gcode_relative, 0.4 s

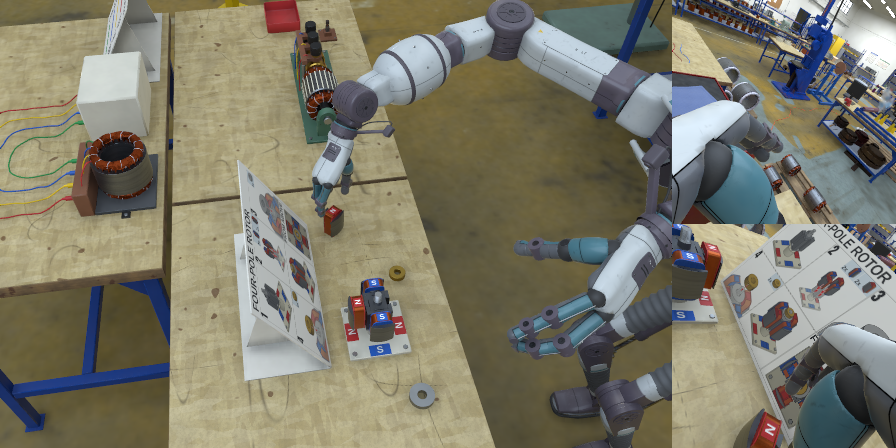R 867 -280 124, -1 0 -100, 69 73 -1, 48, tips 22 11 153, 21 105 155, 9 55 92. L 668 323 577, 81 -27 -52, -30 -95 3, 119, tips 21 14 152, 30 -130 154, 6 -130 154. Base. Camera 963 770 1267, -6 -65 -76, -100 10 0

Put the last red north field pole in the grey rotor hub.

T1 G91 G1 X0.0 Y-0.1 Z-7.3
